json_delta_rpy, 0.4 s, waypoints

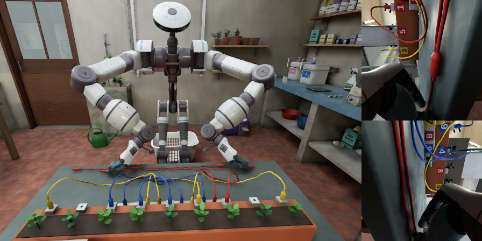R 686 -324 22, 9 -85 -53, 99 2 14, 3, tips 21 41 153, 24 75 155, 8 55 93. L 682 366 23, 10 85 -53, -99 2 -15, 3, tips 22 -41 154, 24 -74 155, 9 -54 93. Base. Camera 1457 -14 602, -92 5 -39, 5 100 0

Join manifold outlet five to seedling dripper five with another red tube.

{"right": {"position": {"x": 0.4, "y": -0.1, "z": -8.5}, "rotation": {"roll": 0.0, "pitch": -0.1, "yaw": 0.1}, "grip": 0.02, "thumb": {"thumb_x": -0.5, "thumb_y": -0.4, "thumb_z": -0.4}, "index": {"index_x": -0.3, "index_y": -0.1, "index_z": -0.1}, "middle": {"middle_x": 0.0, "middle_y": -0.1, "middle_z": 0.0}}, "left": {"position": {"x": -1.0, "y": 0.2, "z": -9.9}, "rotation": {"roll": 0.0, "pitch": 0.1, "yaw": 0.0}, "thumb": {"thumb_x": -0.1, "thumb_y": 0.6, "thumb_z": 0.1}, "index": {"index_x": -0.1, "index_y": 0.0, "index_z": 0.0}, "middle": {"middle_x": 0.0, "middle_y": 0.0, "middle_z": 0.1}}, "base": {"forward": -0.1, "left": 0.1, "turn_left": 0.0}}
